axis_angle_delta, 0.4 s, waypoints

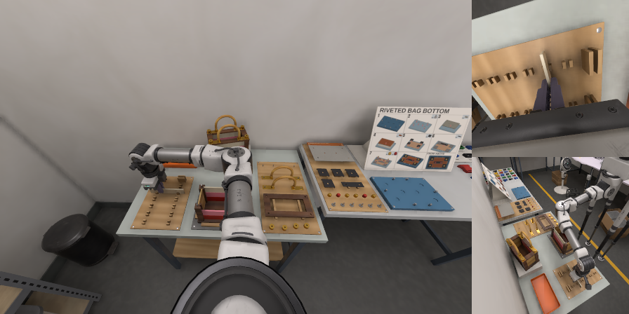R 676 362 29, 0 0 -100, 100 1 0, 4. Base. Camera 252 3 664, 72 3 -70, 4 -100 0

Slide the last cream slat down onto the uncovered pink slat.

position: -2.6 -5.7 12.7; rotation: 0.54 -0.68 -0.49 0.1; gripper: 0.0
base: 0.0 0.0 0.0
